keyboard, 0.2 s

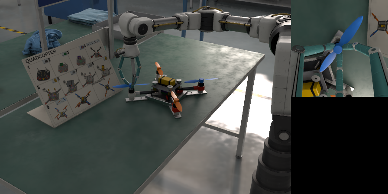R -69 736 1440, 0 100 0, -27 0 96, 15, tips 0 -19 199, 11 6 199, -9 5 199. Base. Camera 817, 0 49 87, 100 0 0

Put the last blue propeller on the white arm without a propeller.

> f2 x15
